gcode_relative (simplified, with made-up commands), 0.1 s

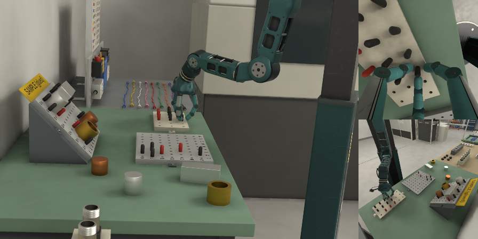R 460 -95 36, 0 0 -100, -88 47 0, 24, tips 0 -21 153, 18 10 152, -18 10 153. Base. Camera -238 1686 499, 36 -90 -24, -92 -38 6

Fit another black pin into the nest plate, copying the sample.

G91 G1 X0.0 Y0.0 Z0.0 A0.0 B0.0 C0.0 S17.5
M100 (thumb) 0.0 3.0 0.0
M100 (index) -2.2 -0.8 0.0
M100 (middle) 2.0 -1.4 0.0
